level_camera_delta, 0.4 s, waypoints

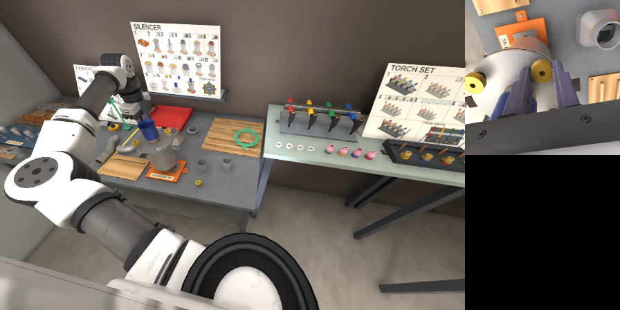R -337 401 502, 0 100 -1, 17 1 99, 25. Base. Head 11 49. Camera 610, 0 75 66, 100 0 0

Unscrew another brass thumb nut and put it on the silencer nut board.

R500500499501391501475 B500500500 E500500
